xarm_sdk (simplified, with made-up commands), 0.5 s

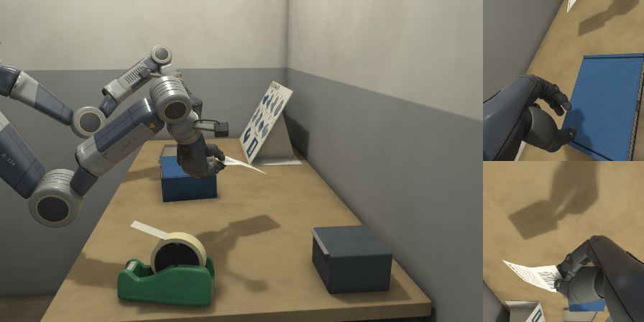R 614 -174 163, 74 63 -24, -29 -3 -96, 0, tips 15 41 124, 23 50 125, 6 53 125, -11 42 56, -22 41 51. L 617 195 167, -3 4 -100, -59 80 5, 24, tips 15 -28 124, 23 -66 126, 6 -66 125, -10 -40 66, -21 -39 59. Base. Camera 340 -1063 422, 33 90 -27, 94 -35 -1
right.set_servo_cartesian([613.8, -174.4, 162.5, -104.2, 9.3, -52.2])
right.set_gripper_position(0)
right.move_thumb(14.8, 40.8, 123.9)
right.move_index(23.3, 50.5, 125.5)
right.move_middle(5.7, 52.7, 125.2)
right.move_ring(-10.5, 42.4, 56.2)
right.move_little(-21.8, 41.4, 51.3)
left.set_servo_cartesian([617.0, 195.2, 166.6, 176.9, 0.0, -143.5])
left.set_gripper_position(209)
left.move_thumb(15.3, -27.6, 124.2)
left.move_index(23.5, -66.5, 125.7)
left.move_middle(6.0, -65.8, 125.5)
left.move_ring(-9.7, -40.5, 66.1)
left.move_little(-21.4, -39.1, 59.3)
base.move(0.0, 0.0, 0.0)

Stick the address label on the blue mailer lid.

right.set_servo_cartesian([597.9, -51.5, 163.3, -105.3, 9.9, -43.7])
right.move_thumb(17.0, 53.3, 119.2)
right.move_index(22.0, 42.5, 121.7)
right.move_middle(5.7, 46.2, 122.1)
right.move_ring(-10.7, 42.7, 55.8)
right.move_little(-21.0, 40.5, 52.1)
left.set_servo_cartesian([617.0, 195.3, 166.6, 176.9, 0.0, -143.5])
left.set_gripper_position(208)
left.move_thumb(15.4, -27.2, 124.3)
left.move_index(23.2, -65.8, 125.9)
left.move_middle(6.0, -66.0, 125.6)
left.move_ring(-9.7, -40.5, 66.2)
left.move_little(-21.2, -39.1, 59.4)
base.move(0.0, 0.1, 0.0)
